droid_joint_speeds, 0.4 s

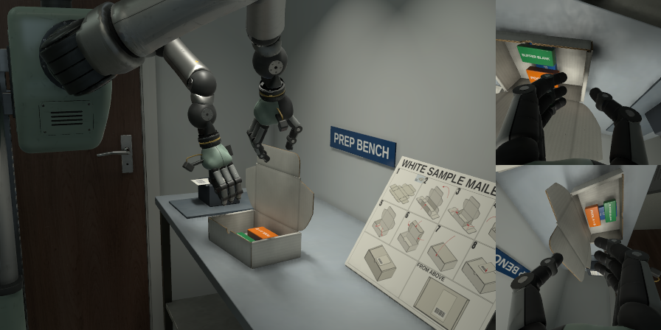R joints 122 36 -119 118 -46 6 1, 535 -61 1165, 26 36 -90, -96 17 -20, 49, tips 0 -34 145, 23 33 147, 0 33 147, -23 33 146. L joints 101 32 -119 122 -60 -18 94, 470 115 1006, 25 -8 -97, -11 99 -11, 36, tips 0 27 145, 23 -26 147, 0 -26 146, -23 -27 147. Torso joints 869. Base. Camera -32 -1188 1391, 39 90 -21, 92 -40 0

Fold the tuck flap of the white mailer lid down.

[-0.17, -0.17, 0.07, -0.48, 0.35, 0.40, -0.77, 0.61, 0.000, 0.000, 0.000, 0.000, 0.000, 0.000, 0.000, 0.000, 0.000, 0.000, 0.000, 0.000, -0.02, -0.01, -0.01, 0.00, 0.01, -0.03, 0.00, 0.72, 0.000, 0.000, 0.000, 0.000, 0.000, 0.000, 0.000, 0.000, 0.000, 0.000, 0.000, 0.000, -0.003, 0.000, 0.000, 0.000]
